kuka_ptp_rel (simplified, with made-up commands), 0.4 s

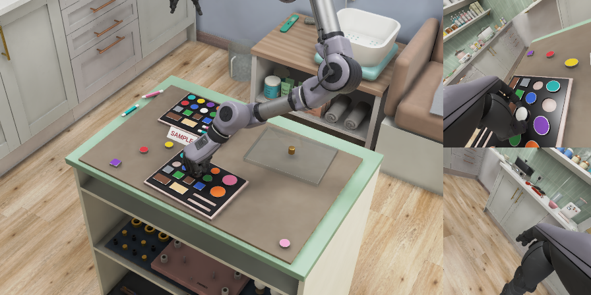R joints 10 9 89 9 -62 0, 544 -327 104, 0 0 -100, 100 0 0, 96, tips 15 -12 123, 26 105 124, 5 106 125, -16 106 122, -40 102 103. L joints -40 43 98 -4 -32 69, 272 531 45, 0 0 -100, -86 -51 0, 13, tips 15 -26 124, 22 -64 126, 5 -44 64, -12 -42 57, -28 -40 52. Torso joints 586. Base. Camera -82 1749 1222, 17 -74 -65, -97 -23 0

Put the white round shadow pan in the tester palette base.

L: PTP_REL {A1 0.01, A2 -0.82, A3 -1.49, A4 -3.19, A5 2.30, A6 2.34}
L: GRIP(0.0)
